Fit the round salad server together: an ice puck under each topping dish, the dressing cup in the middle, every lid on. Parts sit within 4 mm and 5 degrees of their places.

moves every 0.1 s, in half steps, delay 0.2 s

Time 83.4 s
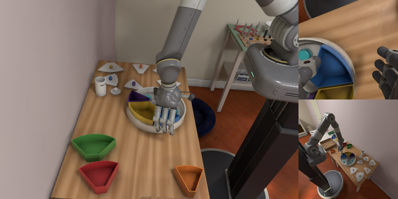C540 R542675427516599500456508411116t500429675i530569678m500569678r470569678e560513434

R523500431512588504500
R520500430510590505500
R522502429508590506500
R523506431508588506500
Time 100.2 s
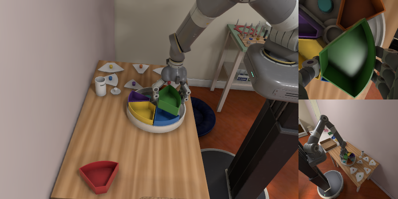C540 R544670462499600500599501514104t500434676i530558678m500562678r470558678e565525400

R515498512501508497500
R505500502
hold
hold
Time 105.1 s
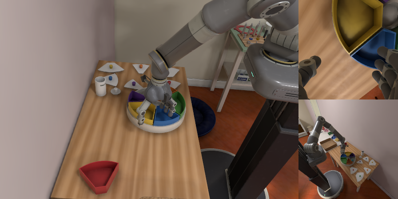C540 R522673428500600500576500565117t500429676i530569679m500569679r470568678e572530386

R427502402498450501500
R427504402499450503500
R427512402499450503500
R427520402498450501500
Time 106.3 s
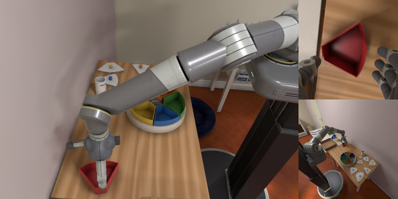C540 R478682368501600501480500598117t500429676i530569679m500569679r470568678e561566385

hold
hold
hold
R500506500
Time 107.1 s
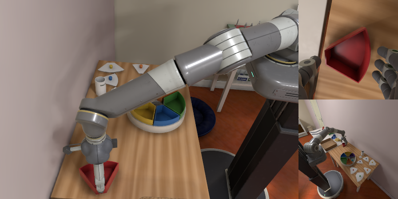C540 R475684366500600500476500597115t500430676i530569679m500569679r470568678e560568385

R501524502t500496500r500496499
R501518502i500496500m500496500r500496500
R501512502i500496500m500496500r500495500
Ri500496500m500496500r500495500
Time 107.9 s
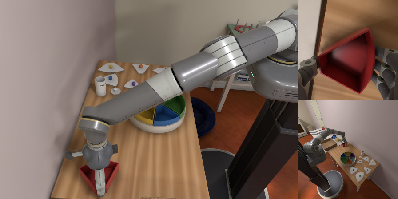C540 R475692366499600500476500597107t500430676i530560678m500561678r470558678e559574387

Ri500496500r500501500
Ri500496500r500501500
Rt500504500i500501500r500499500
Rt500510501i500499500m500498500r500497500
Rt500514501i500497500m500496500r500495500
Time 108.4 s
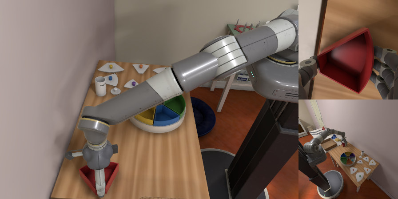C540 R475692366499600499476500597108t500429676i530556678m500561678r470556678e559574387

Rt500514501i500494500m500495500r500494500
Ri500493500m500495500r500493500
R500496500
R500490500
R501474502e506482492
R504458511e510466486
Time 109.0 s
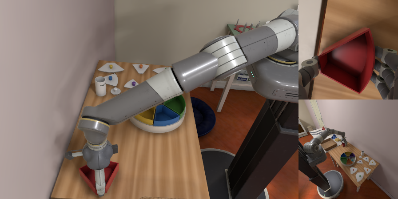C540 R475692366499600500476500597104t500433676i530557678m500560678r470556678e560574387

R512442534500498500500e513432489
R520432559500496500500
R530436587502494499500
R538446605501492497500
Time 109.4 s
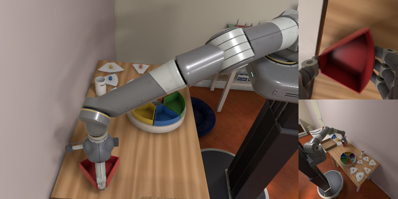C540 R476685368499600499476500597104t500433676i530557678m500560678r470556678e562564384

R540464611499492498500
R539478615501494497500
R539490615501494497500
R539498614502492499500
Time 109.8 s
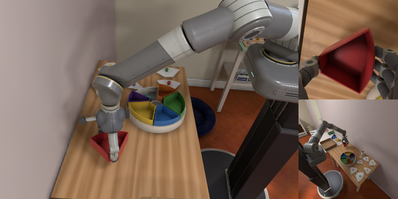C540 R484671391499600499470501595104t500433676i530557678m500560678r470556678e564543389

R539500614502492499500e488464546
R541500613501494497500e486468551
R541498613499494498500e484468558
R539498614500492500500
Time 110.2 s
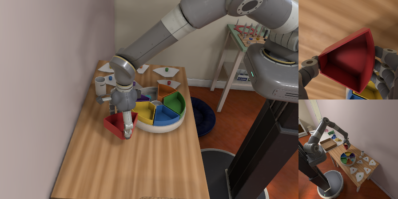C540 R492670413499600499465500594104t500433676i530557678m500560678r470556678e562532399

R539500614500492500500
R540500611502494499500
R539498614502494499500
R538498612499494498500
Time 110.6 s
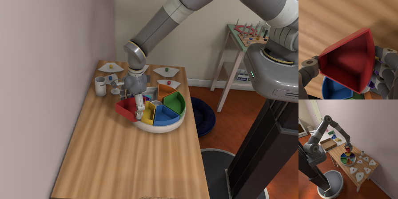C540 R502670442499600499459501591104t500433676i530557678m500560678r470556678e558525414

R539498614499494498500
R540500611502494499500
R537500602502494499500
R532498586500494500500
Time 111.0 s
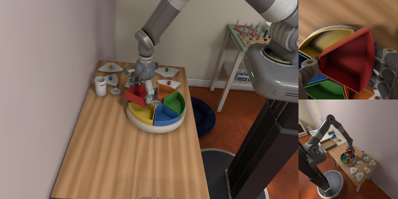C540 R510670467500600499455501589104t500433676i530557678m500560678r470556678e555521432

R519498557500496500500
R510498528
R501500510
hold
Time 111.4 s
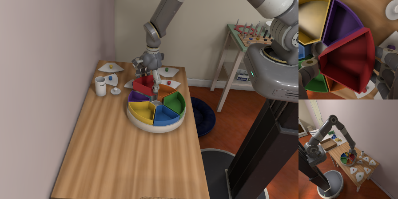C540 R517670486500600499451501587104t500433676i530557678m500560678r470556678e555519446

R500500500
Re500502494
hold
hold
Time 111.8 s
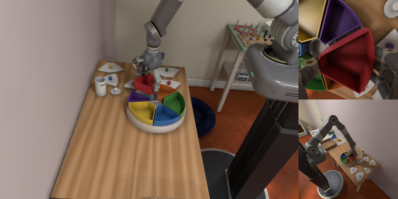C540 R517670487500600499451500587104t500433676i530557678m500560678r470556678e555519447

R500506500
R501516502
R500528500
R500536500
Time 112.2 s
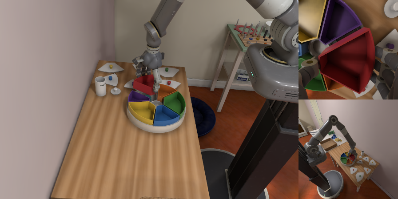C540 R517671487500600500451500587104t500433676i530557678m500560678r470556678e555520446

R500536500
R500532500
R500526500
R500522500
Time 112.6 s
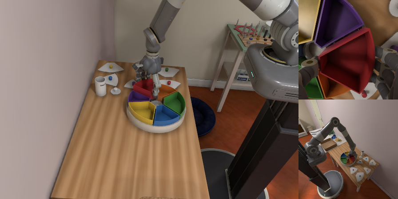C540 R517678487500600500451500587104t500433676i530557678m500560678r470556678e552525448

R501518502
R500516500
R500510500
R502506499
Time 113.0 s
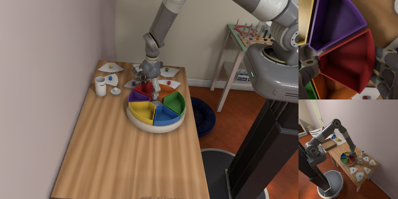C540 R517684487500600500451500587104t500433676i530557678m500560678r470556678e550529450

hold
R500500500
hold
hold
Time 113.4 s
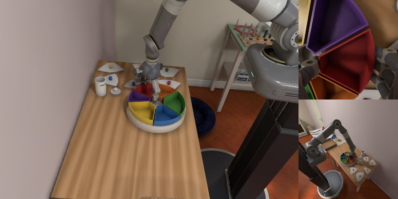C540 R517685487500600500451500587104t500433676i530557678m500560678r470556678e549530451

Rt500509500i500495500m500496500r500494500
Rt500503500i500498500m500499500r500498500
Rt500499500i500501500m500501500r500501500
Rt500498500i500502500m500502500r500502500
Rt500497500i500504500m500504500r500504500
Rt500496500i500505500m500505500r500505500
Rt500497500i500507500r500508500
Rt500501500
Rt500503500
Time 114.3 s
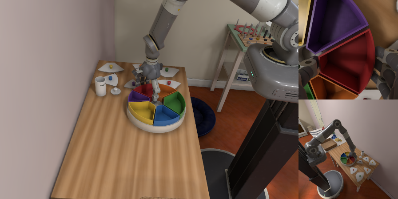C540 R517685487500600500451500587112t500429676i530561678m500565678r470561678e549530451

hold
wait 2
R500494500
R500484500
R500466500
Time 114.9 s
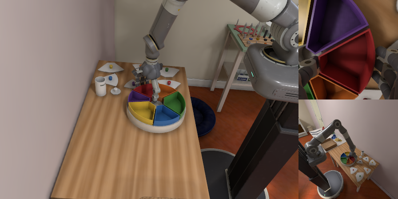C540 R517685487500600500451500587112t500430675i530565678m500566678r470566678e549530451

R502456499
R502464499
R500480500
R498492501
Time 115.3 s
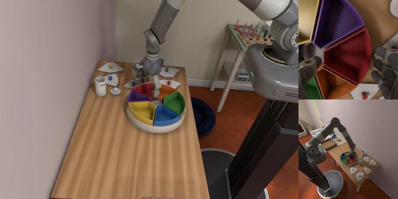C540 R517678487500600500451500587112t500431676i530565678m500566678r470566678e552525449

hold
hold
hold
Rt500500501i500504500m500502500r500504500
Rt500493502i500519498m500508501r500519498
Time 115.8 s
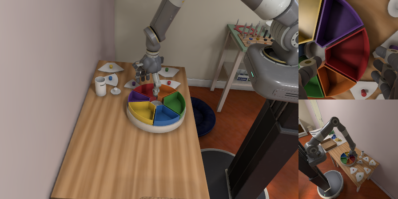C540 R517676487500600500451500587112t500431676i530565678m500566678r470566678e553523448

Rt500485502i500536493m500516501r500536493
Rt500480500i500547484m500520500r500547484
Rt500487500i500539482m500516499r500539482
Ri500525485m500509499r500524485
Rt500494499
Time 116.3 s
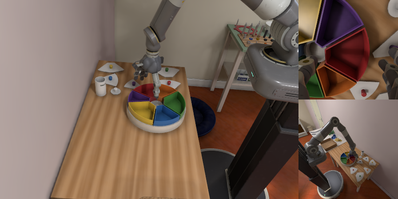C540 R517676487500600500451500587140t500418677i530600673m500582679r470601672e553524448

hold
hold
R500496500500498500500t500508500m500491500
R496494501500494500500t500512500m500488500
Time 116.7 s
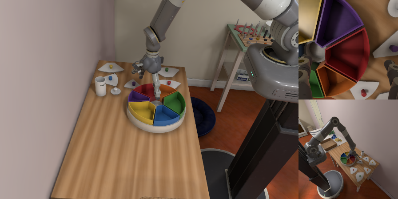C540 R517676487500600500451500587152t500408676i530624658m500591678r470624658e553524448

R484488501500480500500m500489499
R467482503500462500500t500509499m500490500
R451480506500444500500t500507499m500489500e498504507
R439484508500430500500t500507499m500488500e494510513
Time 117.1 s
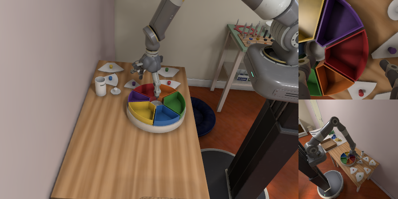C540 R516675488500600500444500583138t500418677i530623658m500579678r470624658e553523449

R435492507500424500500t500507500m500489500
R433498508500422500500t500507500m500489500
R431500509500420500500t500508500m500488500
R431500509501420502500t500508500m500488500
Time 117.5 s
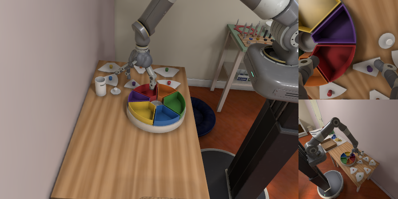C540 R503671489500600500411500545116t500426676i530623658m500566678r470624657e552525452

R431500509501422502500t500509500m500488500
R431500509501422502500t500509500m500488500
R430500507501420502500t500509500m500495500
R430500507500420500500t500509500m500495500
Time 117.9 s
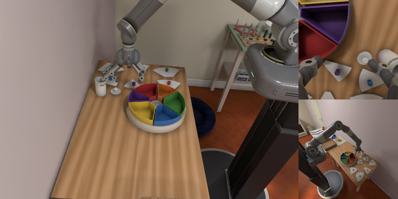C540 R487671491501600500401501484094t500434676i530623658m500552678r470624657e549532459

R431500509500422500500t500510500
R433500508499422503500t500510500
R433500508499420503500t500510500
R433500508501422502500t500501499m500495499
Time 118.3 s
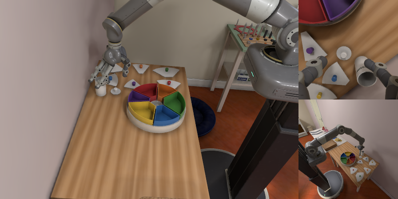C540 R472671492501600500430501429077t500444676i530623658m500545678r470624657e546543466

R441502505500432500500t500502500m500499500
R451500506500446500500t500503500m500496500
R468500505501464502500t500508499i500498501m500491499r500497502
R484500501501482502500t500501500i500501499m500499500r500500499
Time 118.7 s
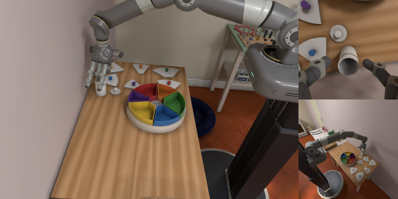C540 R459671494501600500475500403068t500451676i530623658m500542678r470624657e543560471

R494498500t500501500i500503497m500504500
Ri500503497
Ri500505496r500502499
R500500500r500501500
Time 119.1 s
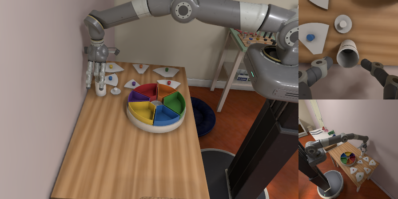C540 R453671495501600500499500400061t500454676i530621660m500539678r470623658e543569471

hold
R500506500
R501516502499500503500
R501526502i500502498
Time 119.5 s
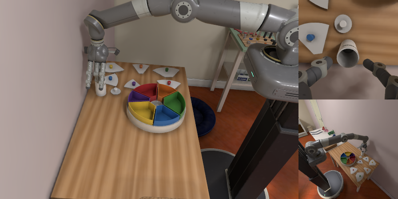C540 R453671495500600500498500400065t500454676i530623658m500543678r470625656e543569471

R500530500t500504500i500501499m500496500
R499530498t500505500m500495500
R500526500t500505500
R498516501t500505500m500495500
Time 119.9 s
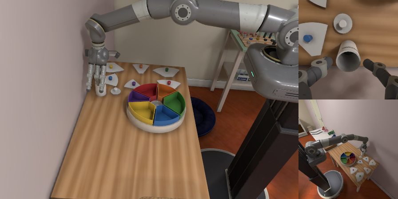C540 R453676495499600500498500400064t500454676i530623658m500542678r470625657e543572471

R500512500t500505500m500495500
Rt500505500
Rt500501500m500499500
Rt500503499i500499500m500494499r500498502
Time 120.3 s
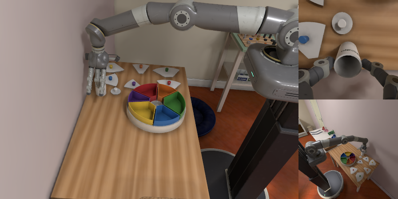C540 R453681495499600500498500400053t500460676i530623659m500537678r470625657e543577471

Rt500504499i500495504m500492499r500493506
Rt500505499i500493505r500491508
R502492499t500505499i500495504r500491507
R506480498i500498502r500493505
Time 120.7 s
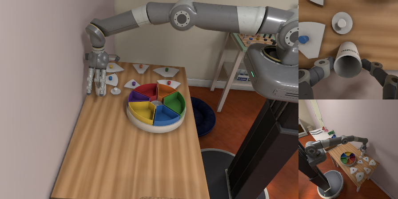C540 R453681495499600500498500400052t500461676i530617664m500536678r470621660e543577471

R515460495r500495503
R528444490i500500499
R536436488e511390490
R551442483i500497502m500492498r500504497
